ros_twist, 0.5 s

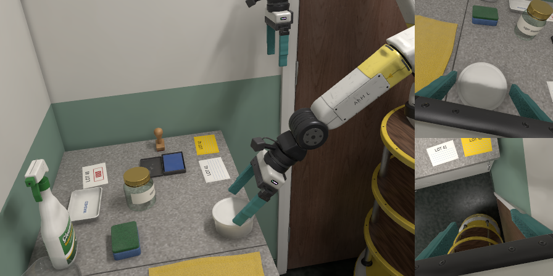R 616 -205 303, 0 0 -100, 0 -100 0, 110. L 844 196 73, 64 -8 -77, -12 -99 0, 110. Camera 993 947 707, -10 -86 -50, -99 16 -7

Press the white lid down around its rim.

right_twist: {linear: {x: -0.001, y: 0.000, z: 0.000}, angular: {x: 0.00, y: 0.00, z: 0.00}}
right_gripper: {position: 0.110}
left_twist: {linear: {x: -0.051, y: 0.007, z: 0.005}, angular: {x: 0.00, y: 0.00, z: 0.00}}
left_gripper: {position: 0.059}
